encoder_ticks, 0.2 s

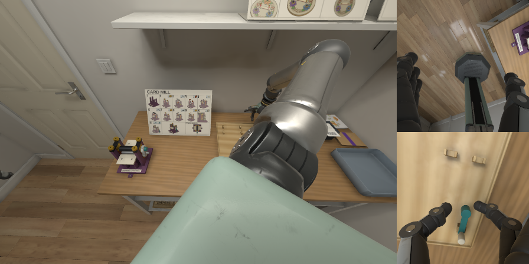R joints 19 107 -81 70 -29 37 115, 175 -807 88, 10 4 -99, 78 -63 5, 33, tips 0 -26 145, 23 103 129, 0 24 146, -23 102 129. L joints 133 21 -130 83 -74 42 -126, 595 191 373, 0 0 -100, 0 -100 0, 126, tips 0 76 145, 23 -74 147, 0 -74 147, -23 -74 147. Torso joints 817. Base. Head -54 48. Camera 101 -67 702, 39 -54 -75, -81 -59 0
2268,3266,1130,2839,1722,2474,3351,33,0,-26,145,23,103,129,0,24,146,-23,102,129,3557,2283,567,2990,1211,2522,614,126,0,76,145,23,-74,147,0,-74,147,-23,-74,147,817,0,0,2048,1437,2595

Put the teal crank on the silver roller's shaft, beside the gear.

2217,3235,1168,2767,1686,2459,3310,33,0,-27,145,23,103,129,0,25,146,-23,102,129,3557,2284,567,2991,1211,2522,614,126,0,76,145,23,-74,147,0,-74,147,-23,-74,147,817,0,0,2048,1437,2595
